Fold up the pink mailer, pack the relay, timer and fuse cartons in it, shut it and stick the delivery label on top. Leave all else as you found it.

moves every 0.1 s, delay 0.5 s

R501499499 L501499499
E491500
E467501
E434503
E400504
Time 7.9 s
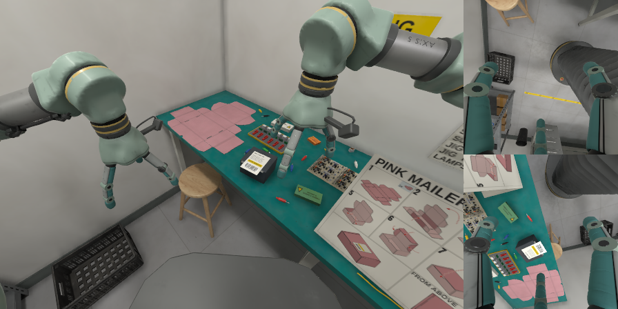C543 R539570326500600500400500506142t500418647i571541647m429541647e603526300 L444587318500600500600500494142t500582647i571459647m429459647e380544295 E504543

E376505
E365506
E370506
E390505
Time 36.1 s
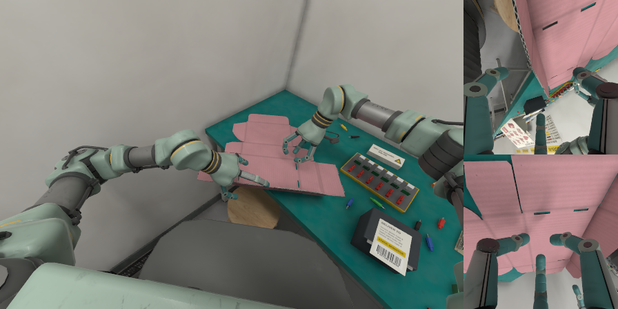C550 R564625357457590492434462435039t500471645i523513644m477513644e612564294 L514616324557581512493490599117t500566647i558467647m442467647e414582319 E509549

R522516506491527515500 L520519520498502517500
R510524503495515508500 L519521518498502515500
R502527501 L517522516499502513500
R498520500500502501500 L512524511499501510500
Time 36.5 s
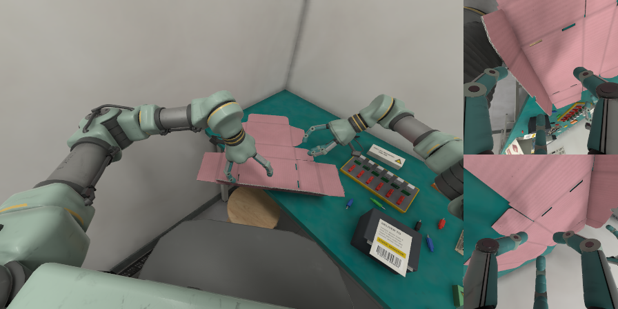C550 R580623363428569510430429491050t500467646i528517646m471517646e619573285 L517615333528596504500496600118t500567647i558467647m442466647e433567328 E509549

L508525507500501506500
R498501498 L503526503500500503500
L501526500
L500524499
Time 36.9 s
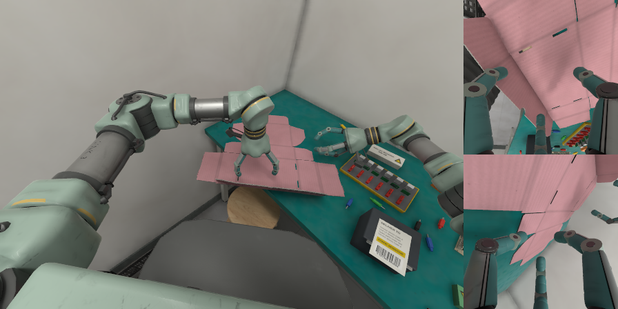C550 R587629366423558527446418519051t500466646i529517646m471517646e619580282 L523622340508600500503499600118t500567647i558467647m442466647e450563330 E509549

Rt500499501 L499521499
L499517499
L499514499
L498508499502500498500
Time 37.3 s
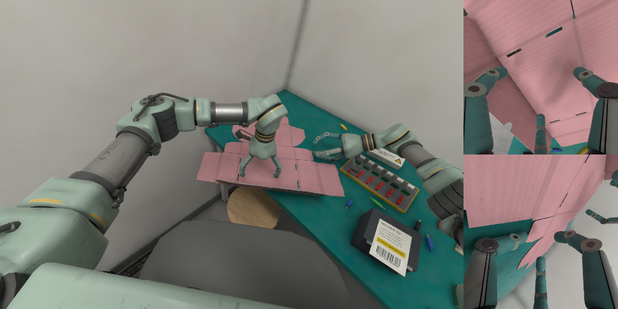C550 R587633366423557528446418519051t500467646i529517646m471517646e618582282 L526631343500600500504500600118t500567647i558467647m442466647e457567329 E509549

L497506498503500496500t500501499
L497506498505500494500
L497506498505500494500
Rt500498500 L497506498506500494500
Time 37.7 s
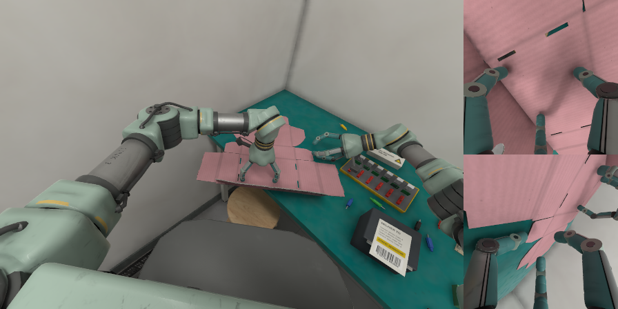C550 R587633366423557527446418519051t500467647i529517646m471517646e618582282 L526638343500600500504500600118t500567647i558467647m442466647e457571328 E509549

L497506498506500494500
L497506498m499501500
hold
hold
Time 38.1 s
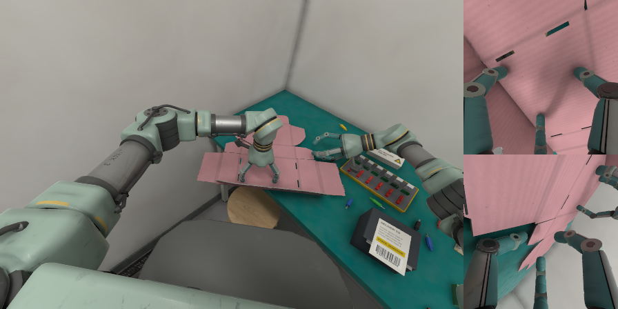C550 R587633366423557528446418519051t500467647i529517646m471517646e618582283 L526638344505600503504497600119t500567646i559466646m442466646e454572329 E509549

Lt500500501
Li499501502m499501501
hold
hold
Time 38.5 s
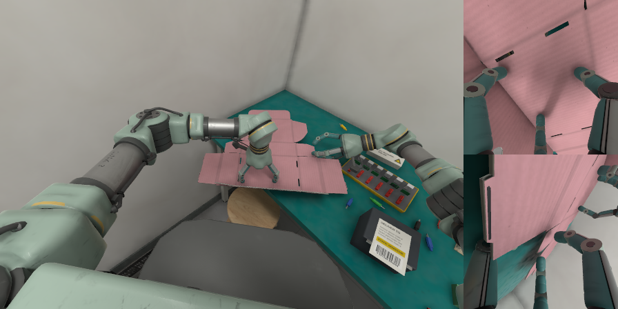C550 R587633366423557527446418519051t500466647i529517646m471517646e618582283 L526638343510599508504492600119t500567646i559466646m442466646e450574329 E509549

hold
R497499500
R496500501 Lt500499500m498501500
Li499500500
hold
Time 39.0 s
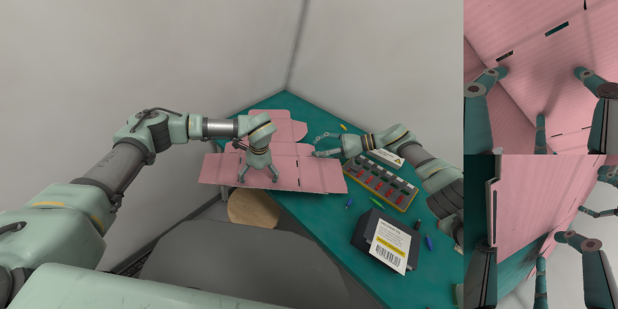C550 R587633366423557528446418519051t500466647i529517646m471517646e618582283 L526638343510599508504492600119t500567647i558466647m442466647e450574329 E509549

Rt500497501
R498499499
Li499501501
hold
R491499500
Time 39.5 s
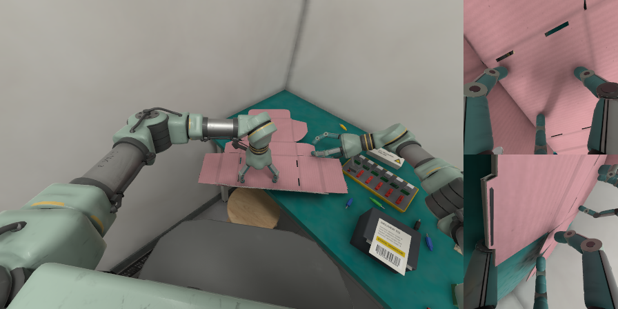C550 R587633367423557527446418519051t500467646i529517646m471517646e617582284 L526638344510599508504492600119t500567647i558466647m442466647e450574329 E509549

R482499501
R474498503
R471498503 Lt500499500
R478498502 L500507500497499504500
R487498500 L501508501493499509500
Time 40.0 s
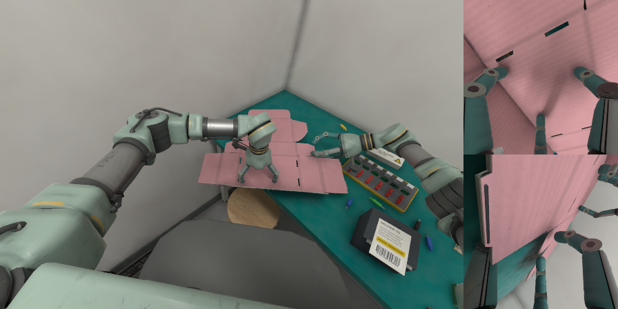C550 R586633367423557528446418519051t500466647i529517646m471517646e617582284 L526638344510599508504492600119t500567647i558466646m442466647e450574329 E509549

Rt500499500 L502511502490500513500
L501514501490500514500t500499500
L500514500492500510500
R498498500 L499514499495500506500
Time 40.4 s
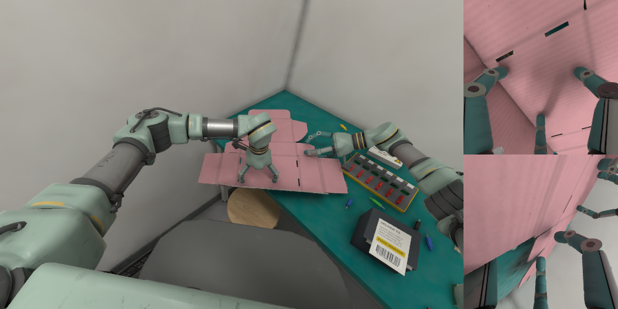C550 R578633368423557527446418519052t500465647i529517646m471517646e617583283 L526638344509599507504493600119t500567647i558466647m442466647e451573329 E509549

R492491504498496496500t500501499 Li500500499m497503501
R484480509497492491500t500502499 Lt500500501
R474473510496488487500
R468473508497487486500t500504500 Li501499500m497504501
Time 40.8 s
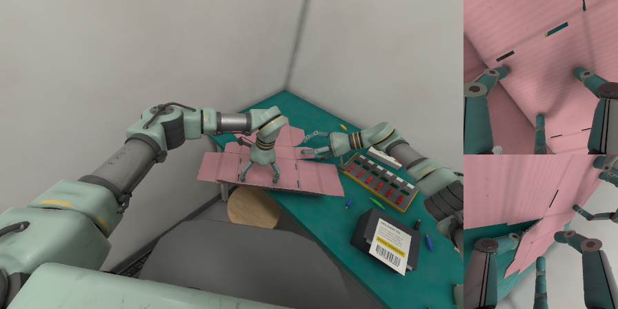C550 R577633368423557528446418519053t500464647i529517646m471517646e617583283 L527638345496600497504503600118t500567646i558467647m442465646e462569329 E509549

R463481506497489487500
R460489506497493488500t500504500 Lt500501501m497505501
R461500505498497489500
R464508505498499490500t500503499
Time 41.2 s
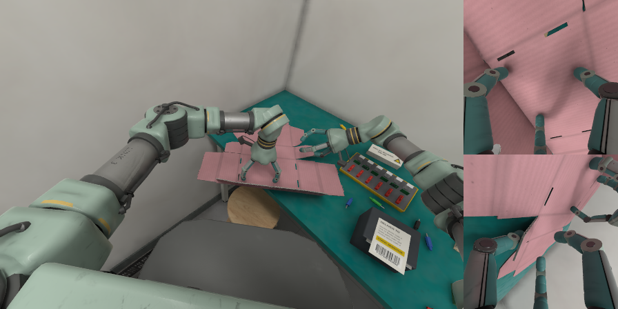C550 R573628370426564521438423517053t500463647i529517646m471517646e615578289 L527638345496600497504503600117t500566646i557467646m442465646e462569329 E509549

R467516504498500491500 Lt500502501m497506501
R470519504498500491500
R478516503 Lm496506501
R489509502500500496500 Lt500502501
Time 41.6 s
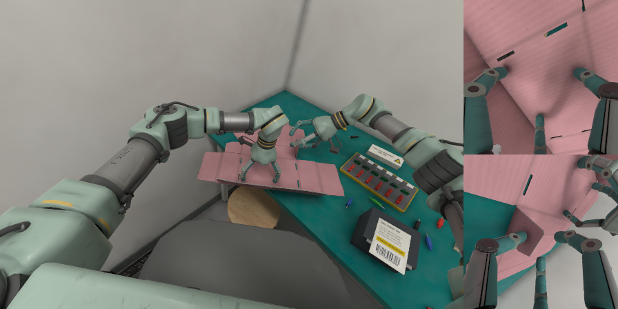C550 R561624372435575511426434512051t500466647i529517646m471517646e609571296 L527638345496600497504503600118t500566646i558466647m442465646e462569329 E509549

R507497500499500491500 Lm496506501
R521486497497500482500t500499500
R531483495496500474500t500498501 Lt500502501m496507501
R534488493495499468500
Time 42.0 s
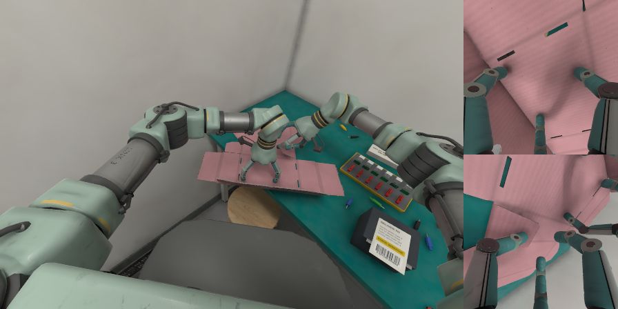C550 R551629373443581509420442513050t500468646i529517646m471517646e603572300 L527638345496600497504503600119t500567646i558466647m442465646e462569329 E509549

R534497491494498465500 Lt500502501
R533503490494497464500
R525505492496498473500
R515503496498499484500
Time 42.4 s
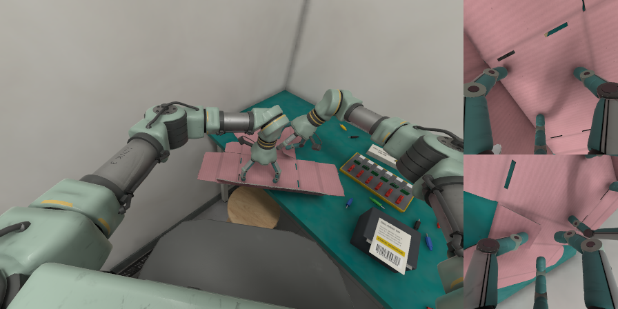C550 R556627372457590507411457514050t500467646i529517646m471517646e603565302 L527638345496600497504503600118t500567647i558466647m442466647e462569329 E509549

Lm496507500
hold
R500500500499500500500
Lt500502500
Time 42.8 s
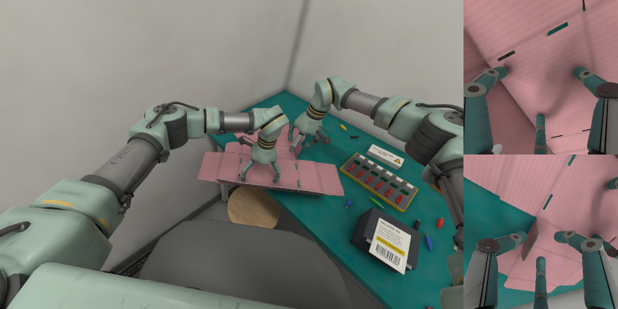C550 R568627369495600501401495513051t500466647i529517646m471517646e599555305 L527638345496600497504503600119t500567647i558466647m442466647e462569329 E509549

hold
Rt500506500i497498501m503498501
L499515499497500503500
Rt500506500i496497500m504498500 L499515499497500502500
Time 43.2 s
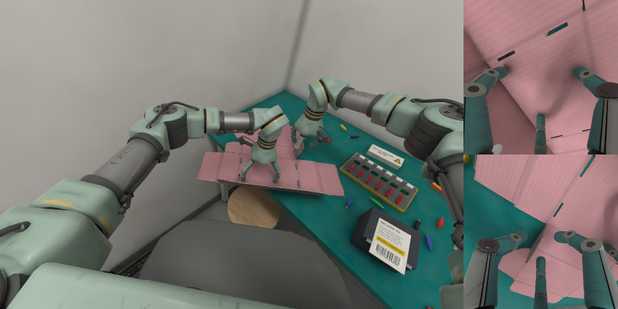C550 R569627368500600501401500513051t500466647i529517646m471517646e598554306 L527638345496600498504503600119t500567647i558466647m442466647e462569329 E509549

Rt500506500i495497500m505497500 L499515499498500501500t500502500
Rt500506500i495497500m505497500
Rt500506500i495497500m504497500 L499514499498500501500
Rt500506500i495497500m505497500 L500514499498500502500
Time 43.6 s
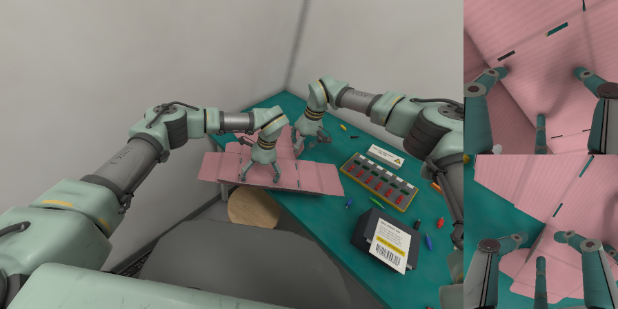C550 R569627368500600500401500513045t500471647i527516647m473516647e598554306 L527638345496600498504503600119t500567647i558466647m441467646e462569329 E509549

Rt500506500i495497500m505497500 Lm498506500
Rt500506500i495497500m505497500 L500513499498500503500m498506501
Rt500506500i495497500m505497500
Rt500506500i495497500m505497500
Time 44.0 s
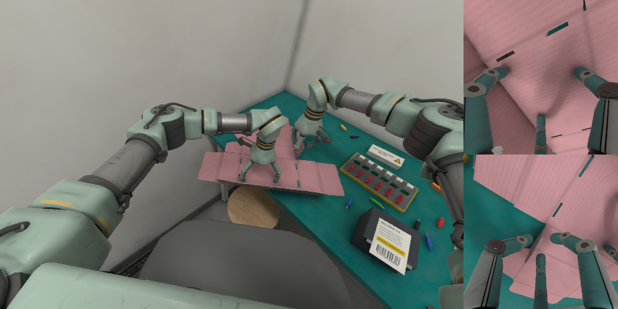C550 R569627368500600500401500513032t500478647i522512647m478513647e598554306 L527638345499600499504501600119t500567646i558466647m441467646e460570329 E509549

Rt500506500i495497500m505497500
Rt500506500i494497500m505497500
Ri494497499m505497499
R501500500t500500499i494496499m506497499 Li500501500
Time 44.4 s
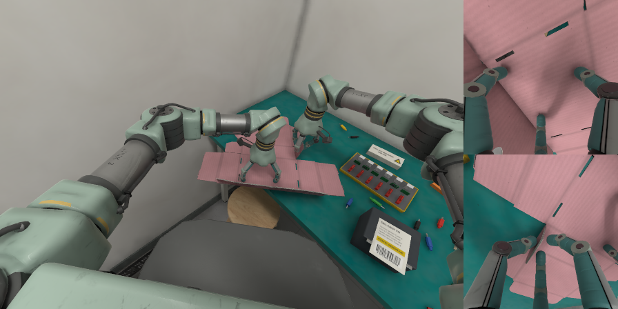C550 R569627368500600500401500513018t500486647i516509647m483510647e598554306 L527639345500600499504501600119t500567646i558466647m441467646e460571329 E509549

Ri494496499m506496499 Lm499506501
Ri494496499m505496499
Ri495496499m505496499
Rt500512494i487492491m512492492 Lt500502501m499505501
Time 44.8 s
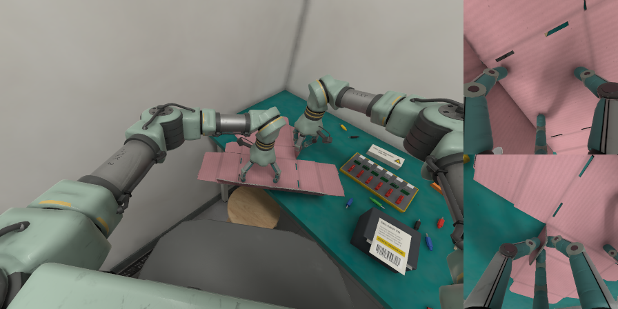C550 R569627368500600500401500513008t500491648i511507648m488507647e598554306 L527639345500600499504501600119t500567646i558466647m441467646e460571329 E509549

Rt500524486i474484478m525485479
Rt500533476i465479462m535480463
hold
Ri465479463
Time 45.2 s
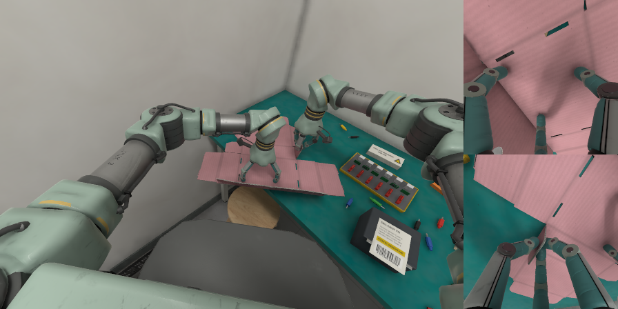C550 R569627368500600500401500513003t500488648i507505648m492505647e598554306 L527639344500600499504501600119t500567646i559467647m441467646e460571329 E509549

Rt500531477 Lt500502500
hold
hold
R497497492503500499500 Lm500505501
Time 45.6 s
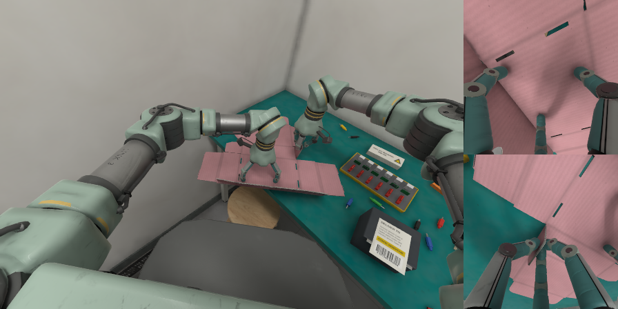C550 R569628368500600500401500513000t500491646i505504646m495504646e598554306 L527638344500600500504500600119t500567647i559467647m441467646e460570329 E509549

R492495483505501499500
R489495476507503499500 Lt500502500
R486498473507507500500
R485502472507512501500
R484506471507517502500 L499513499
R484511472507522503500
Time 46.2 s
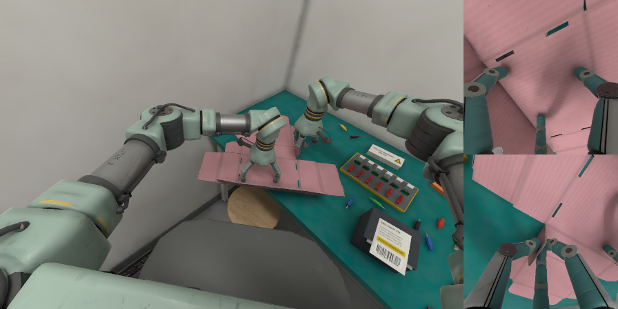C550 R568627366501600503401500513000t500492646i504504646m495504646e601553304 L527638344500600500504500600119t500567647i559467647m441466646e460570329 E509549

R483515474507525504500t500530478 Li500499500m500506502
R483520478507528505500m533479465
R484522481507527506500
R488517487504520505500 Lt500502500
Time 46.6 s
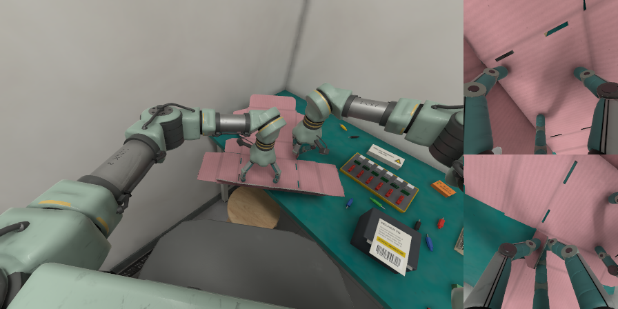C550 R564627359502599514403499525000t500492646i504504646m495504646e608553299 L527639344500600499504501600119t500567647i559467647m442466646e459570329 E509549

R492511491 Lm499506501
hold
hold
hold
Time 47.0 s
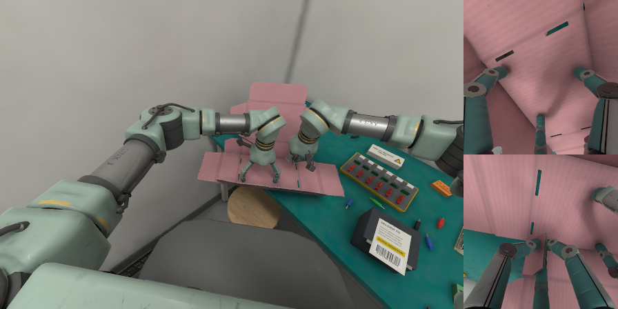C550 R560632353504597523415491552000t500492646i504505646m495505646e611559297 L527638344500600499504501600119t500567647i558466647m442466647e459571329 E509549

R496508496493500502500t500528481i468479467m531480469
R496513497488500502500t500523486i473482475m526483477
R497517497485500503500t500520488i476484479m523485481
R498519498486500502500t500517490i479486483m520487484
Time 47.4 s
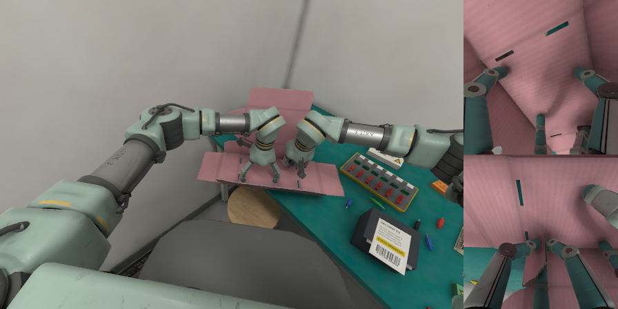C550 R559634352504597526421487559000t500492646i504505646m495505646e611562296 L527639344500600499504501600119t500567646i558466647m442466647e459571329 E509549

R499521498490500502500t500516491i481487485m518488486
R499525498t500515492i483488487m516489488
R499526498t500514493i484489488m515490489
Rt500513494i486489489m515490490 Lt500500501i500501500
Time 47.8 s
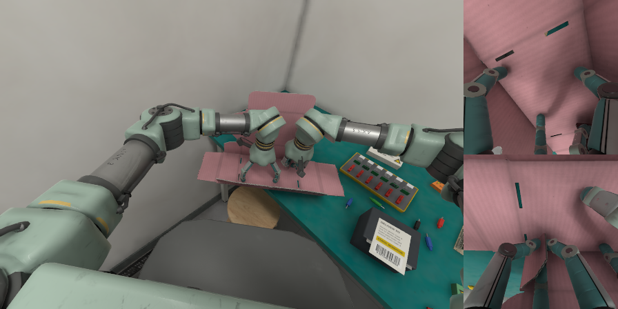C550 R558636352503598517421492561000t500492646i504505646m495504646e609562298 L527639345500600499504501600119t500568646i558466647m442467647e459571329 E509549

Rt500512494i486489490m515491490 Lt500499501
Ri487489490m514491490 Lm500503501
Ri487490491m514491491
Rt500511495
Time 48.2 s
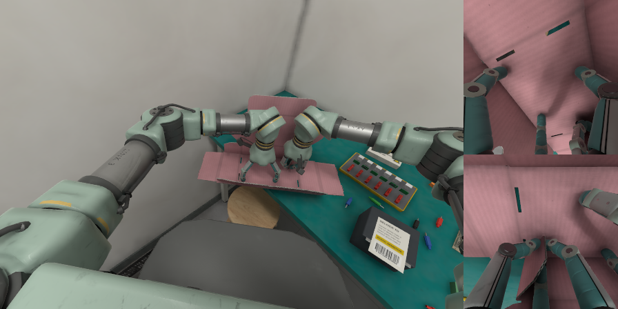C550 R558638353502599512421494561000t500492646i504505646m494505646e607564300 L527639346500600499504501600119t500569646i558466647m441468647e460571330 E509549

R499518500494499501500t500519489i478485482m522486482 L498502501498500503500t500491500i492504500m507504500
R499518500492499501500t500528481i468479468m533480468 L496483501497499502500t500487500i489506500m511505500
R499518501489500501500t500530479i467478465m535479465 L487464502496496496500i489506500
R500518501488500501500i467478464 L474450505494491486500t500492500i489506500m511505500
R500518501488500501500 L458450507492486477500t500496500i489506500m510506500
R499519500490500501500 L447456509490483472500t500496500i489506500m510506500
L441466512489482469500t500494500i496502500m504502500
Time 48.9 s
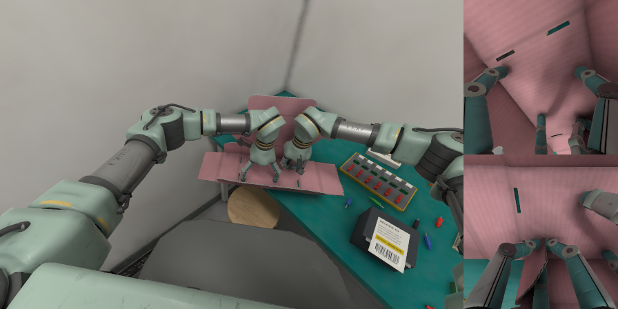C550 R558638353501599510421495561000t500492645i504505646m494504646e607564301 L527638346499600499504501600113t500566646i555469647m443469647e460570331 E509549

L438476514490482469500t500492500i496502500m505502500
L437487517490482470500t500490500i498501500
L440496520491484472500t500488498i483510496m517510496
L455501527494488477500t500498500i499501500m502501500
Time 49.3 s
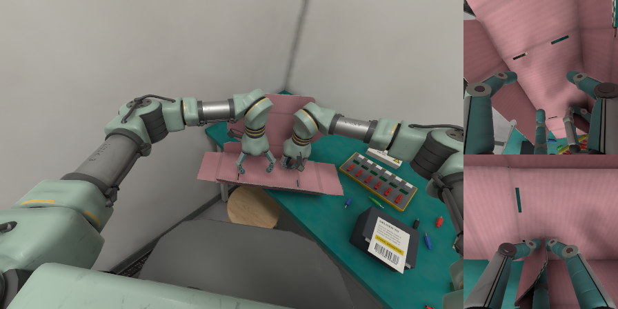C550 R558638353500600504421498561000t500492645i504505645m495504646e604563302 L518623346517598493494508599084t500554647i541477647m458476647e436568331 E509549

L479504536497494486500t500500501
L501507541500499493500t500501501
L514512540502502498500
L517520530503503500500
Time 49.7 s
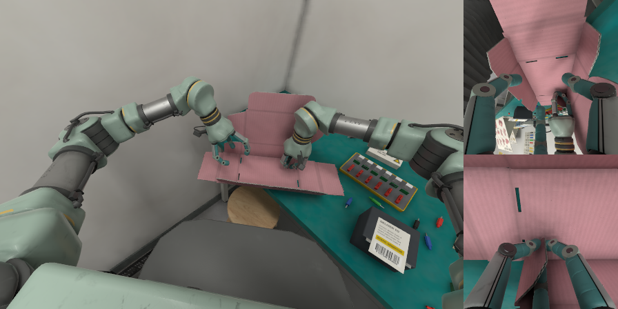C550 R558638353500600503421498561000t500492645i504505645m495504646e605563302 L498615350552585490479525595069t500544647i536479646m464479647e407578318 E509549

L517529518503503500500i501499500
L515535506502503500500m499500500
L514537498502503500500
L511530488500504500500
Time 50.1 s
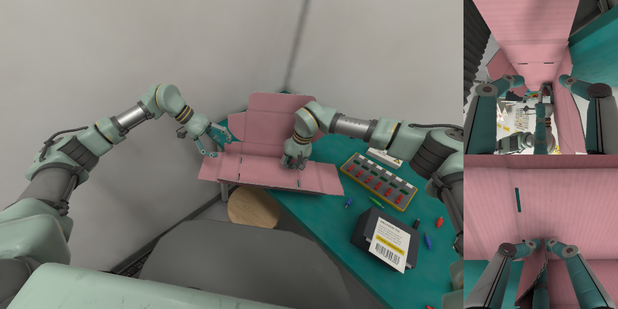C550 R558638353500600504421498562000t500492645i504505645m495504646e605563302 L491616362567574491478532592065t500541647i535480647m465480647e407582317 E509549

L507519476498506501500e500514493
L507509467495506501500
L512504463495505501500
L523503467496497501500
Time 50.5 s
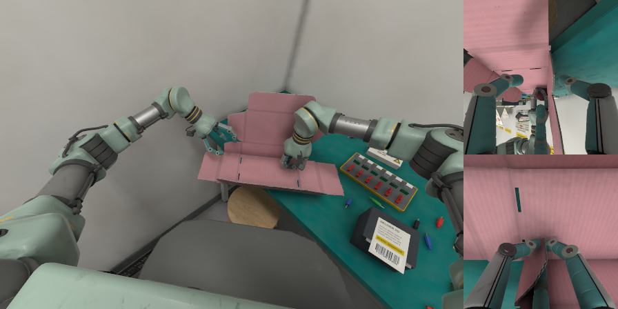C550 R558638353500600504421498562000t500492645i504505645m495504646e605563302 L497625367567574490481529594066t500541647i536479647m465480647e414586319 E509549

L535502474498485501500
L543501485499474501500
L546500496499469500500
L544499508499470499500
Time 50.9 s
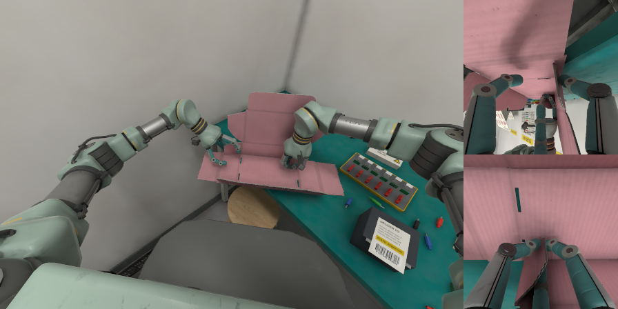C550 R558638353500600504421498562000t500492645i504505645m495504646e605563302 L499632359565574485487531594067t500542647i536479647m464480647e414590317 E509549

L540499517499475498500
L530499519500482499500
L517500513
L496500503500502500500t500499499
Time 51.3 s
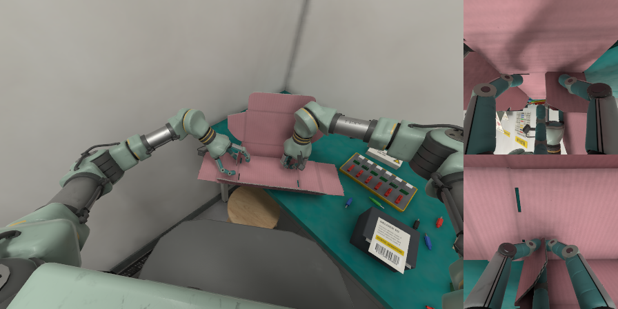C550 R558638353500600504421498562000t500492645i504505645m495504646e605563302 L511633351566575495470532590067t500542647i536479647m464480647e416596314 E509549

L472501492500515500500
L451499487500523500500
L440495486500525500500t500501500
L433490491500520499500
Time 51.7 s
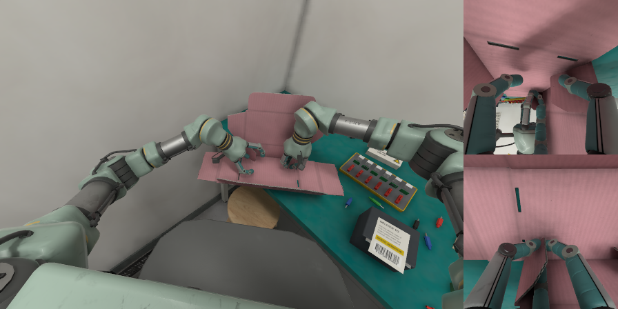C550 R558638353500600504421498561000t500492645i504505645m495504646e605563302 L523632356566574513447534578066t500541647i536479647m464480647e425600315 E509549

L428484497499513499500t500501501
L431482493499507500500
L442485479499504500500
L463493465
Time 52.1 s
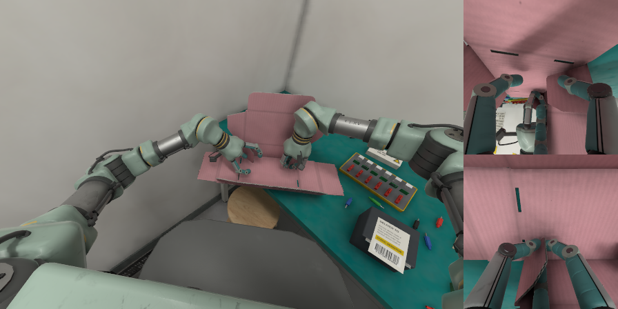C550 R558638353500600504421498561000t500492645i504505645m495504646e605563302 L514632353567574503460533585066t500540646i536479647m464480647e414596314 E509549

L487503459
L512512464
L532520477
L540521494
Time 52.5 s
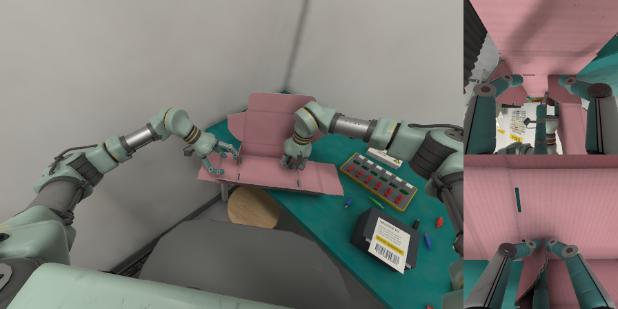C550 R558638353500600504421498561000t500492645i504505645m495504646e605563302 L490627349567574493473533590066t500541647i536479647m464480647e397589307 E509549

L536516511
L527506525
L520496535
L521491536
